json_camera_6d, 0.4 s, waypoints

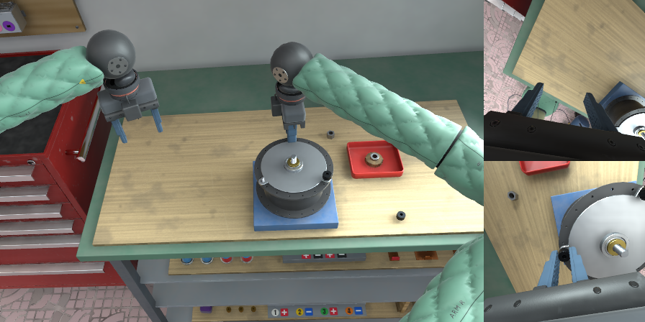R 119 -67 1041, 8 63 77, 6 77 -64, 18. L -224 -66 959, 9 63 77, 94 -31 15, 70. Camera 930, -8 -63 -77
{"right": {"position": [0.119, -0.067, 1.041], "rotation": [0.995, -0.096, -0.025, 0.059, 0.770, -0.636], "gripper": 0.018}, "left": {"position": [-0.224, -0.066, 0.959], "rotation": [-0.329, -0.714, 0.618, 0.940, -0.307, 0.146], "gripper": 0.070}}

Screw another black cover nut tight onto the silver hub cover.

{"right": {"position": [0.121, -0.066, 1.042], "rotation": [0.930, -0.325, 0.171, 0.359, 0.703, -0.614], "gripper": 0.033}, "left": {"position": [-0.223, -0.066, 0.959], "rotation": [-0.329, -0.714, 0.618, 0.940, -0.307, 0.146], "gripper": 0.070}}
